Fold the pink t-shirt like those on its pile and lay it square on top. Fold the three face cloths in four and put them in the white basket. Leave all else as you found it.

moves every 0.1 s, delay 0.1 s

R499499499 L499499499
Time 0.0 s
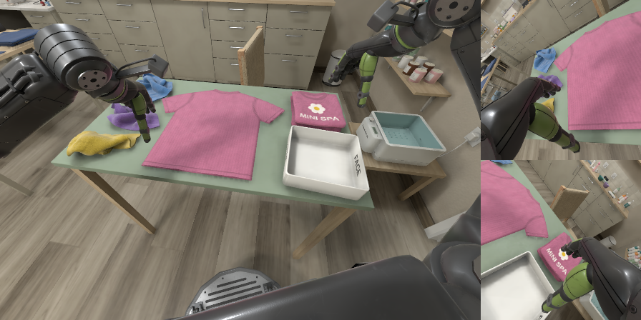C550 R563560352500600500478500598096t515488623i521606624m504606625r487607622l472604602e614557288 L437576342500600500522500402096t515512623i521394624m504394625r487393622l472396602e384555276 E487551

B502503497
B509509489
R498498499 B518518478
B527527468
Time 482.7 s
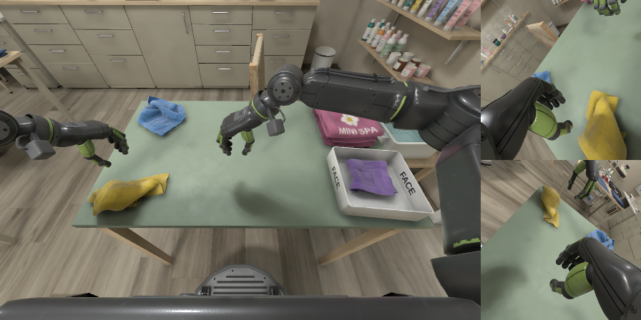C551 R491598332501600500401501511029t515525625i521569626m504569625r488570622l473572610e585547304 L411596327503600503449505414035t515478625i521428625m504428625r488428622l472425609e362550238 E500552

R457502500 L492503494498491499500m500501500l500501500
R458504499500499502500 L492504494498491499500
R457506498501499503500 L493504495499491499500t501500500
R458509498501499503500 L494505495499491500500
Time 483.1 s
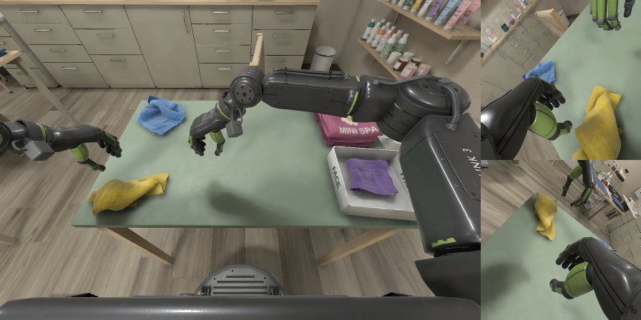C551 R474598332500600500400500510029t515525625i521569626m504569625r488570622l473572610e569547310 L407597325505600502460503409035t514478625i521428625m504428625r488428622l472426609e362550234 E500552

R458510497e461506505 L494505494498491500500i500501500
R461510497501499502500e461505502 L494505494498492499500
R464510497501499503500 L495505495499493499500
R470510497 L497504496499494500500
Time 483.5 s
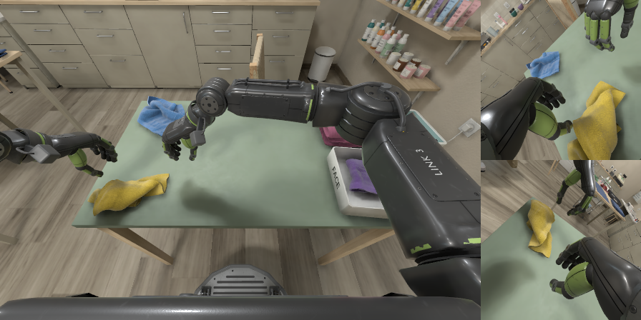C551 R453604332496600501400496508029t515525625i521569626m504569625r488570622l473572610e552551312 L404600323506600500474501403034t515478625i521429625m504429625r488428622l472426609e362550231 E500552

R475506498501499502500 L498502496499495500500
R482505498 L499502497500496500500
R488503498 L499502498500497500500
R494501499
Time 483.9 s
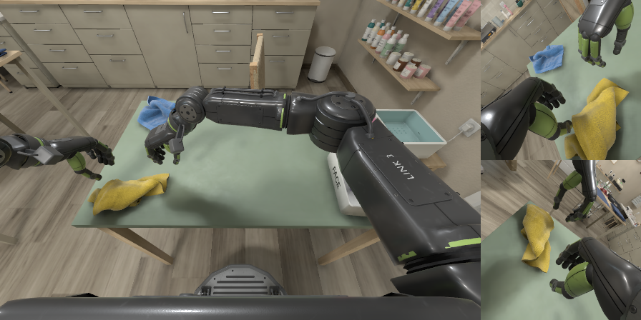C551 R442607331494600501400494506029t515525625i521569626m504569625r488570622l473572610e542555311 L402602321507600499481500402034t515478625i521429625m504429625r488428622l472426609e362550229 E500552

hold
hold
hold
hold
hold
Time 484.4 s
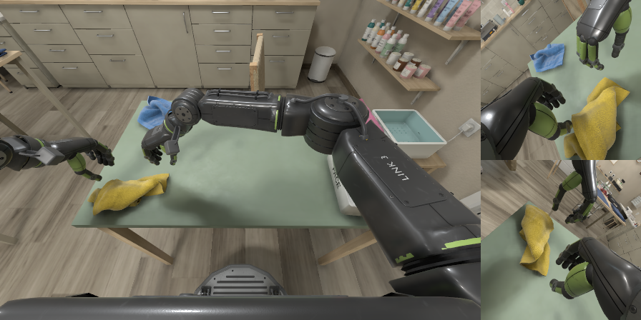C551 R439608331494600501400494506029t515525625i521569626m504569625r488570622l473572610e540555311 L402603321507600499483500401034t515478625i521429625m504429625r488428622l472426609e362550229 E500552

R502498499 L502498499
hold
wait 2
R499501499 L502499500497499500500
R496503498 L502500502493499500500i500499500
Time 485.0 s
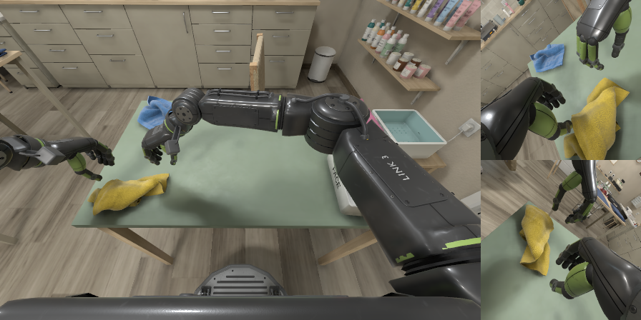C551 R440608331494600501400494507029t515525625i521569626m504569625r488570622l473572610e540555311 L402602321507600499483500401034t515478625i521429625m504429625r488428622l472426609e362550229 E500552

R493505498500499500500 L503500505489500501500
R492506498 L503500506487500501500m500499500r500499500l500499500
R492507498500499500500 L503501505485500501500
R493508498500498500500r500499500 L503501504485500502500t500501500
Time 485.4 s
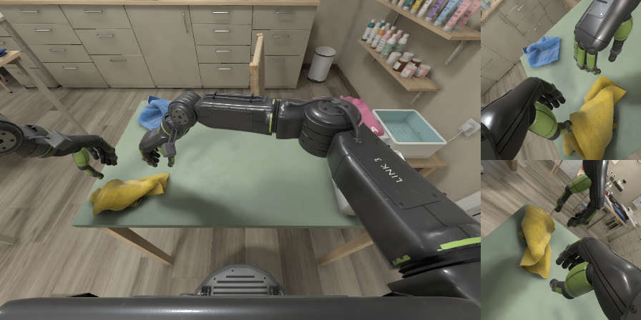C551 R437610331494600501400494506029t515525625i521569626m504569625r488570622l473572610e537557310 L403603323506599484484485402035t515478625i521428625m504429625r488428622l472426609e362551239 E500552

R494509498 L503502503485500502500
R495509497500499500500 L503503502485500501500i500499500m500499500l501499500e504499529
R497509498 L503504502485500501500t500501500
R499509499500499500500 L502505502485500501500i500499500m500499500r500499500l500499500
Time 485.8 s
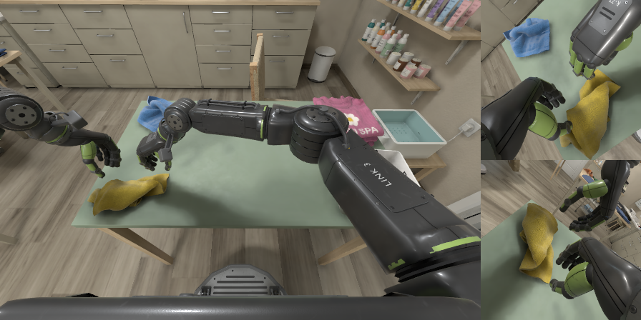C551 R434614330494600500400494504029t515525625i521569626m504569625r488569622l473572610e533560309 L404604324504593464485465407036t515479625i521428625m504428625r488427622l472425609e364551252 E500552

R499510499 L502507502484499501500i500499500
R499510499 L502509501486499502500
R500511499 L501516500491500501500
R501510499 L501523498495500500500
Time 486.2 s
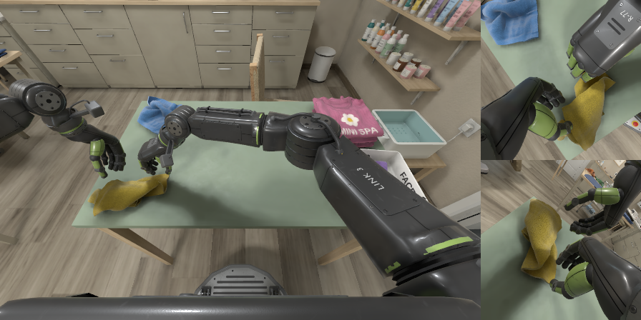C551 R432619330494600500400494503029t515525625i521569626m504569625r488569622l473572610e531564308 L404607324504582444486445418038t515479625i521427625m504427625r488426622l472424609e368552263 E500552

R501508498 L501524497e502504505
R501505498 L501520497
R501502499 L501510498
hold
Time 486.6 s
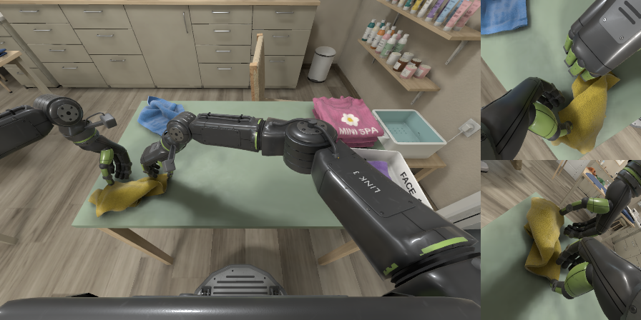C551 R432624330494600500400494503029t515525625i521569626m504569625r488569622l473572610e531566307 L404617323503578438486439422038t515479625i521426625m504427625r488426622l472424609e369554266 E500552

L501499499
L501499499500500501500
hold
hold
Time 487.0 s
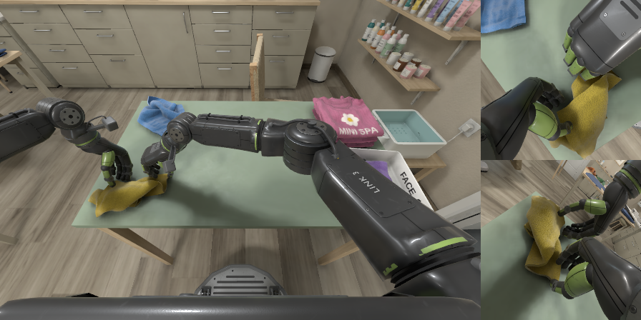C551 R432624330494600500400494503029t515525625i521569626m504569625r488569622l473572610e531567307 L404619323503578438486439422038t515479625i521426625m504427625r488426622l472424609e369554266 E500552

hold
R501499499
R501500499
R501501499
R501502499
R501502499
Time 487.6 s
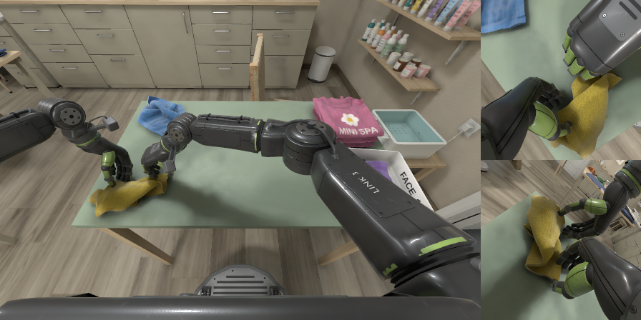C551 R432625330494600500400494503029t515525625i521569626m504569625r488569622l473572610e531567307 L404619323503578438487439422038t515479625i521426625m504427625r488426622l472424609e369554266 E500552

R501501499i500499500
R501501499t500501500
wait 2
Rt500505499i500497499m500499500r500494500l500493500
R500501498t501513497i500493498m500497499
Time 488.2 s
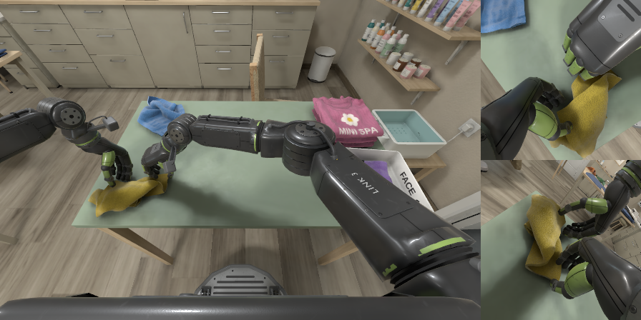C551 R432625331494600500400494503029t515525625i521569626m504569625r488569622l473572610e530567307 L404619323503578438487439422038t515479625i521426625m504427625r488426622l472424609e369554266 E500552

Rt501520494i500489497m500495498
R500501499t502520493i500489497m500494498
R500500499r500499500l500499500
R500500499t501507498i499494499m500497500r500498500l500498500
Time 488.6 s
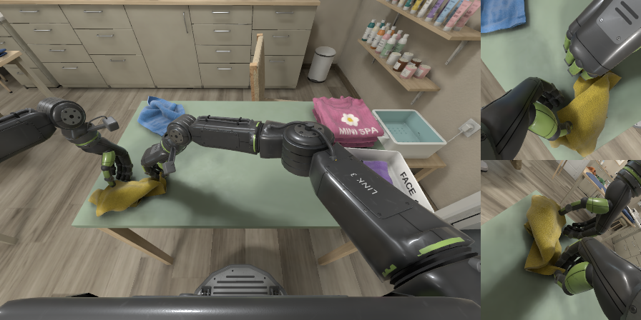C551 R432626330494600500400494503004t516542620i521560623m504564623r488563622l472565610e530568307 L404619323503578438487439422038t515479625i521426625m504427625r488426622l472424609e369554266 E500552

R500500499t501508498m500497500
R500500499i500494499r500498500l500498500
R500501499t501510496i500493498m500496499r500497500l500497500
R500501499t501510496i500492498m500495499
R499501499
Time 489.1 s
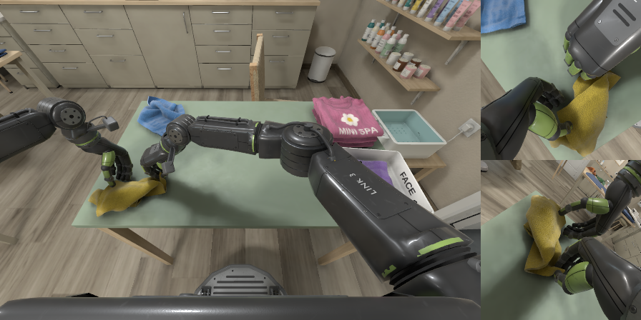C551 R431626330494600500400494503003t516542621i521559624m504563624r488560622l472562610e529568307 L404619323503578438487439422038t515479625i521426625m504427625r488426622l472424609e369554266 E500552

Rt501511496r500499500l500499500
R500501499i500492498m501495499r500498500l500498500
Rt501512495i500491497
hold
Rt501513495m500495498r500499500l500499500
